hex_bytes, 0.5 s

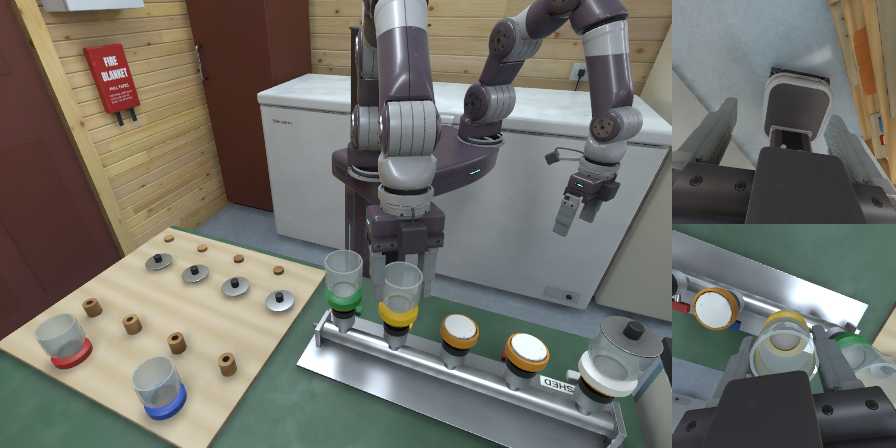R 88 357 379, 2 99 -17, -99 0 -11, 58. L 534 442 675, 0 100 0, -86 0 -51, 94. Base. Camera 537, -1 54 84, 100 2 0

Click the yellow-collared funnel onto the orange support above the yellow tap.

7F38038347FF8168007C3800800800800800800000800800800
